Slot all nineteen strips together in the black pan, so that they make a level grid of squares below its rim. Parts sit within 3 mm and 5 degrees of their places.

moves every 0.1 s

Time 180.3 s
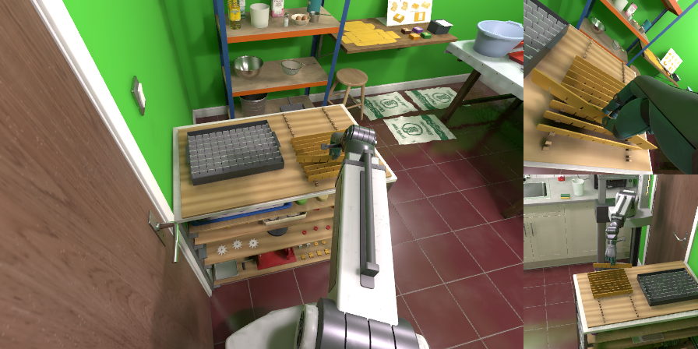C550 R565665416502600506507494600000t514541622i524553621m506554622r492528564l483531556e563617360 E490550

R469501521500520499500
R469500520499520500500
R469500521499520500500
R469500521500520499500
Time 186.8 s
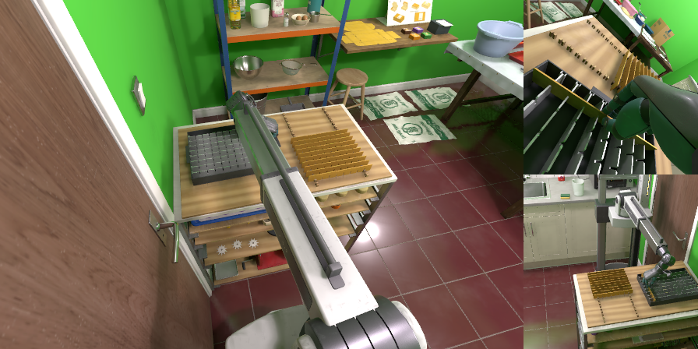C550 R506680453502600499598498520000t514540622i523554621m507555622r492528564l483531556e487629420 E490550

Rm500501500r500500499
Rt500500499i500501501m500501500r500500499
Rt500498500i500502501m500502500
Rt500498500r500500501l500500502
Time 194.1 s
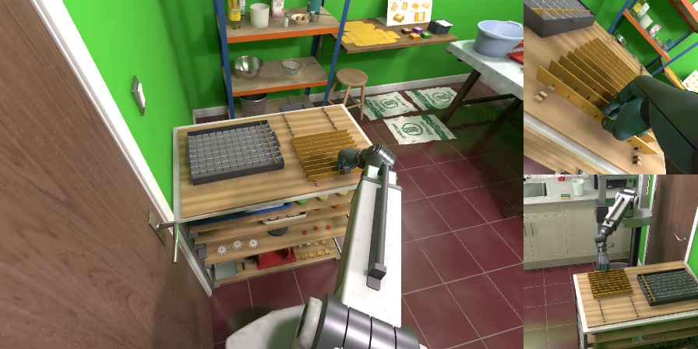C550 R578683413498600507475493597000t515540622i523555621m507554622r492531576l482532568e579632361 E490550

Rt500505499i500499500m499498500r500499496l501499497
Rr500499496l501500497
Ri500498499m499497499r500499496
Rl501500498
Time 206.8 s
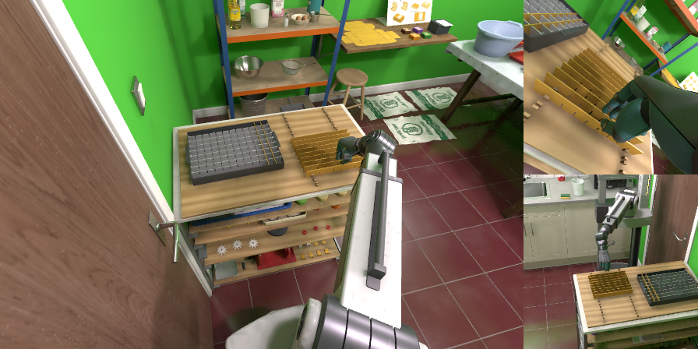C550 R576675419499600507475493597008t515536622i524559622m506558622r491531578l482532570e579625366 E490550

hold
hold
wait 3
R499501501
R498501501
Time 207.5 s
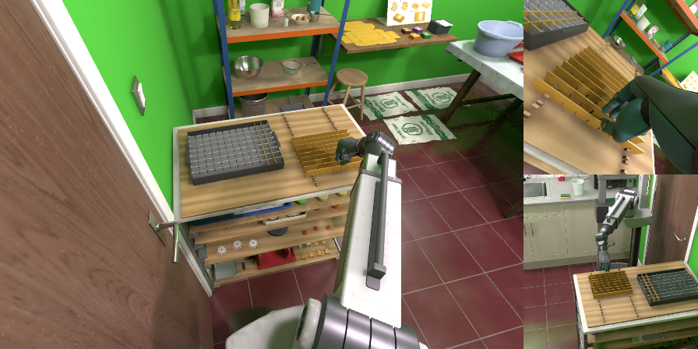C550 R576676419499600507476493597008t515536622i524559622m506558622r491531578l482532570e579626366 E490550

R499500501500499500500
R500500501
hold
R500502501
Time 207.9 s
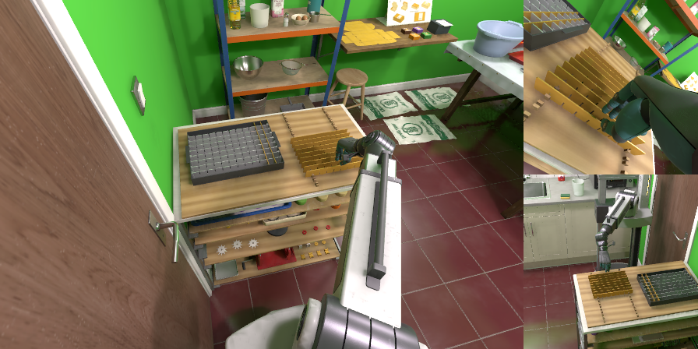C550 R576676419499600507475493596008t515536622i524559622m506558622r491531578l482532570e579626366 E490550

R499507501
R499512501500501500500
R500514501
R500513501
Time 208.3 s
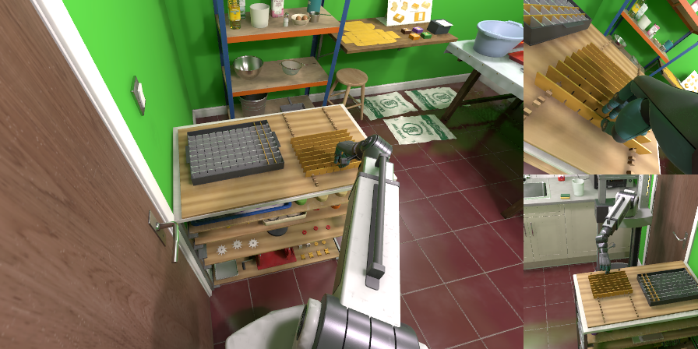C550 R576680419499600507476493597008t515536622i524559622m506558622r491531578l482532570e578629366 E490550

R500511501
R500510501
hold
hold
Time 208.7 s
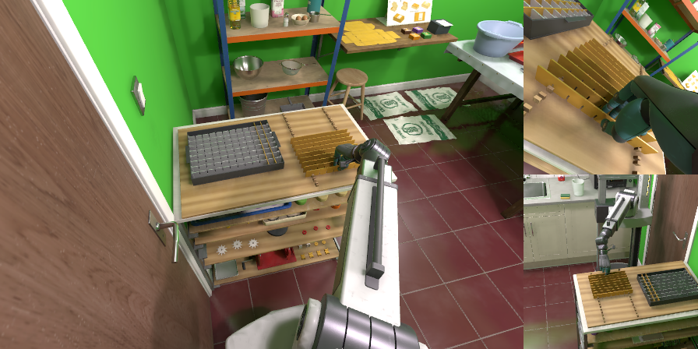C550 R576684419499600507476493597008t515536622i524559622m506558622r491531578l482532570e578633366 E490550

hold
Rt500503500i500496499m500498500
Rt500505500i500495498m500496500
Ri500495499
Rt500504500m500496500
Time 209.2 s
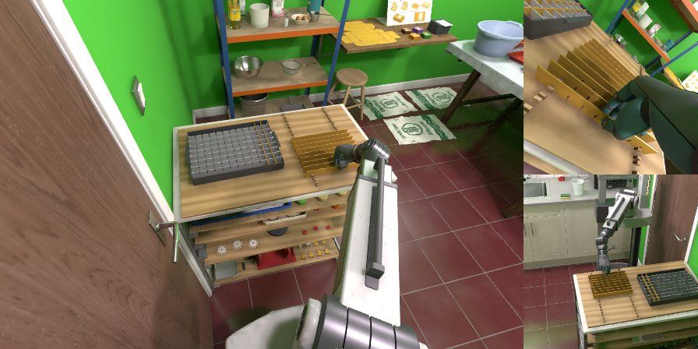C550 R576683419499600507476493597001t515539622i524555621m506555623r491531578l482532570e578632366 E490550

Rt500499500i500509502m500496500
Rt501504498i499507501m500499499r500500498l500500499
Rt501505498r500499496l501500497
Rt501508498i499499500m500498499
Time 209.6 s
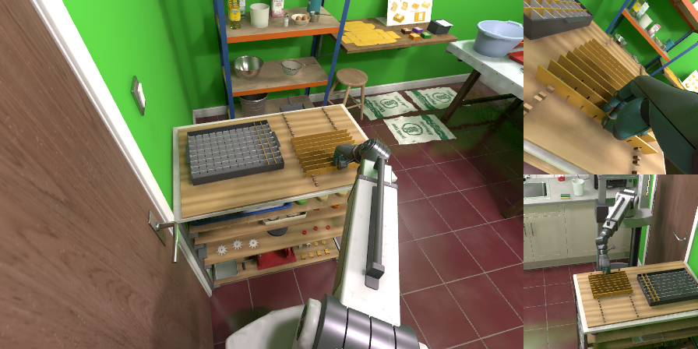C550 R576683419499600507476493597003t515541622i523562622m507556623r492531576l482532568e578632367 E490550

Rt500506499i500498500m499496499r500499496l501499497
Rt500504499m499495499r500499496l501500497
Rr500499496
Rt500502499m500498499r500500499l501500500
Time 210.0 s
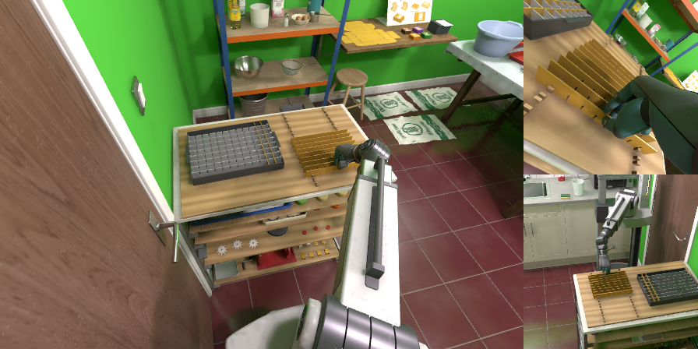C550 R576683419499600507475493597001t515541622i524560622m506555623r492530572l482531565e578632367 E490550

Rt500501500i500501500m501501500r500501502l500500502
Rt501500500
Rt500499500i500502500m500501500
Ri500502500m500501499
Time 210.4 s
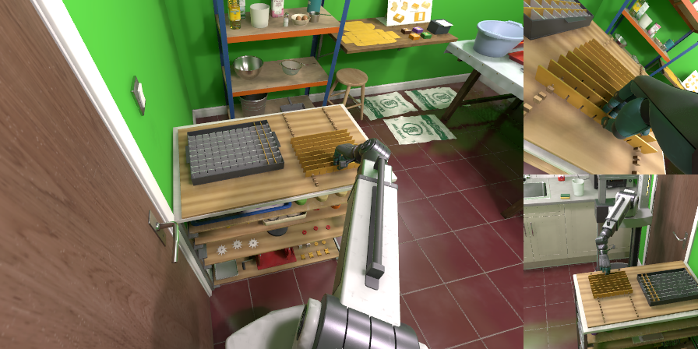C550 R576683419499600507476493597004t515540622i523561622m507557624r492531575l482531566e578632367 E490550

Rt500499499i500502500m500502499
Rt500499500i500501500m500501500
Rt500499500i500499500
Rt500503500i500500501m499496500r499501503l500501504
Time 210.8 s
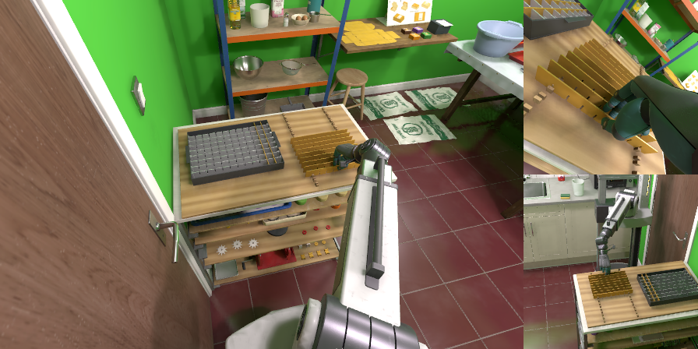C550 R576683419499600507476493597006t515539622i524562622m507558623r492531575l482531567e578632367 E490550

Rt500505500i500498500m500494500
Ri500498500m500494500
Rt500499499i500497499m500499499
Rt500499499i500497499
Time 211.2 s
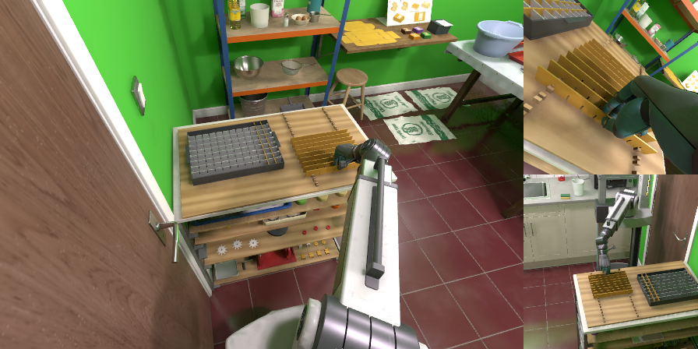C550 R576683419499600507476493597003t515540622i523559622m507555624r491532578l482532570e578632367 E490550

hold
Ri500501501
hold
hold
Ri500498500
